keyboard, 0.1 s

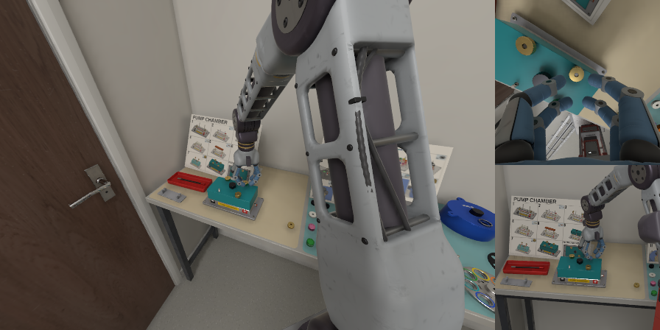R -4 421 534, 0 100 1, 98 0 18, 30, tips 18 -23 146, 18 23 146, -18 15 143, -18 -15 143. Base. Head -18 33. Camera 541, 0 54 84, 100 0 0

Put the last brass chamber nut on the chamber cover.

> d7 r3 s5 q6
